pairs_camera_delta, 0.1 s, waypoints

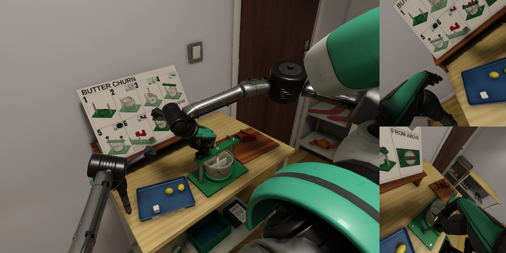R 34 90 718, 8 84 54, 66 -44 60, 0, tips 29 61 114, 22 62 124, 7 63 124, -10 43 55, -22 43 50. L -201 203 611, 8 85 52, 59 38 -71, 96, tips 15 12 123, 21 -106 124, 4 -106 125, -13 -107 122, -28 -104 102. Base. Camera 601, -8 -85 -52

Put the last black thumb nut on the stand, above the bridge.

R: position x=-2 y=+2 z=-1 rotation rx=-0.6 ry=-0.4 rz=-0.1 thumb thumb_x=-13 thumb_y=-16 thumb_z=+7 index index_x=+0 index_y=-2 index_z=+0 middle middle_x=-1 middle_y=-3 middle_z=-1 ring ring_x=+0 ring_y=+1 ring_z=-2 little little_x=+0 little_y=+0 little_z=+0 | L: position x=-1 y=+1 z=-1 rotation rx=+0.0 ry=+0.4 rz=+0.1 | base forward=+0 left=+0 turn_left=+0.1
